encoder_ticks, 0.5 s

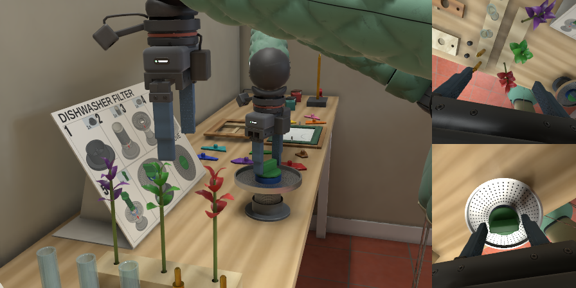R joints 118 17 -102 116 -68 76 -56, 562 128 115, 1 0 -100, -51 -86 0, 63. L joints 143 66 -123 104 113 -101 34, 670 484 280, 0 0 -100, 0 -100 0, 110. Torso joints 449. Camera 532 1015 440, 15 -94 -30, -99 -15 -2
3385,2241,882,3362,1272,2907,1409,63,3674,2798,646,3229,3330,900,2434,110,449

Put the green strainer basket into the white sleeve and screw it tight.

3309,2253,957,3361,1226,2980,700,44,3674,2798,646,3229,3330,900,2434,110,449
